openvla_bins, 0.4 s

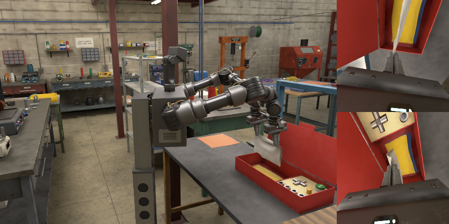R 591 174 1438, 18 94 28, -96 23 -17, 2. L 548 132 1609, 18 94 28, -96 23 -17, 3. Base. Camera 773, -3 -97 -25

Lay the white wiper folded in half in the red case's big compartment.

165 136 131 131 114 111 10 154 137 128 131 114 111 13 128 128 128
